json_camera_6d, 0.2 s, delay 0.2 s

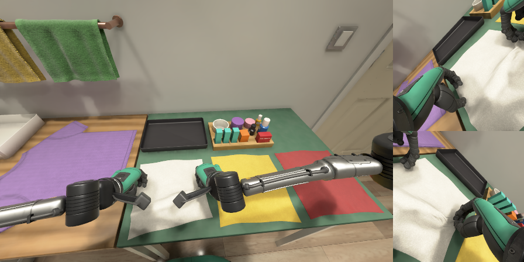R 22 194 501, -2 71 70, -27 -68 68, 0, tips 16 45 121, 23 56 124, 6 55 123, -10 43 56, -22 42 51. L -190 200 477, -2 72 69, -8 69 -72, 31, tips 15 -24 124, 24 -70 125, 6 -70 125, -10 -40 66, -21 -39 60. Base. Head -5 36. Camera 1282, 1 -72 -70
{"right": {"position": [0.022, 0.194, 0.501], "rotation": [-0.963, 0.173, -0.208, -0.270, -0.678, 0.683], "gripper": 0.000, "thumb": [0.016, 0.045, 0.121], "index": [0.023, 0.056, 0.124], "middle": [0.006, 0.055, 0.123], "ring": [-0.010, 0.043, 0.056], "little": [-0.022, 0.042, 0.051]}, "left": {"position": [-0.190, 0.200, 0.477], "rotation": [0.996, 0.071, -0.047, -0.083, 0.690, -0.719], "gripper": 0.031, "thumb": [0.015, -0.024, 0.124], "index": [0.024, -0.070, 0.125], "middle": [0.006, -0.070, 0.125], "ring": [-0.010, -0.040, 0.066], "little": [-0.021, -0.039, 0.060]}, "base": [0.000, 0.000, 0.000], "head": [-0.087, 0.630]}

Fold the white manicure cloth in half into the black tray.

{"right": {"position": [0.022, 0.194, 0.502], "rotation": [-0.963, 0.173, -0.207, -0.269, -0.678, 0.684], "gripper": 0.000, "thumb": [0.019, 0.065, 0.111], "index": [0.021, 0.044, 0.119], "middle": [0.005, 0.045, 0.119], "ring": [-0.011, 0.043, 0.055], "little": [-0.021, 0.041, 0.052]}, "left": {"position": [-0.187, 0.202, 0.473], "rotation": [0.996, 0.070, -0.047, -0.082, 0.690, -0.719], "gripper": 0.045, "thumb": [0.015, -0.017, 0.124], "index": [0.024, -0.077, 0.125], "middle": [0.006, -0.078, 0.125], "ring": [-0.010, -0.040, 0.066], "little": [-0.021, -0.039, 0.059]}, "base": [0.000, 0.000, 0.000], "head": [-0.087, 0.628]}
